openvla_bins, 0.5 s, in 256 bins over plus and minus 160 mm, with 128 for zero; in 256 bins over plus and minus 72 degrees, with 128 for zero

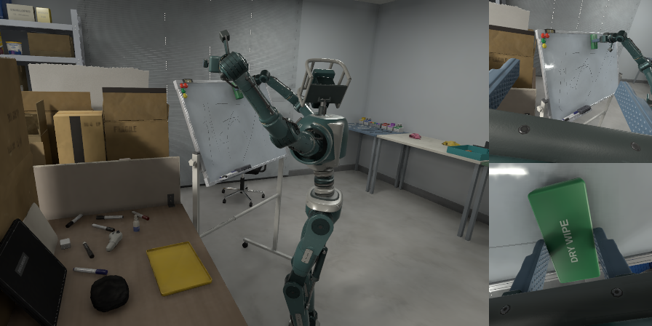R -34 -484 2044, -75 22 62, -59 19 -79, 51. L -71 -330 1053, -19 -31 93, 98 2 21, 110. Base. Camera 809, 4 -96 -28

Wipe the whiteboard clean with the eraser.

185 109 203 128 128 128 95 128 128 128 128 128 128 255 128 128 128
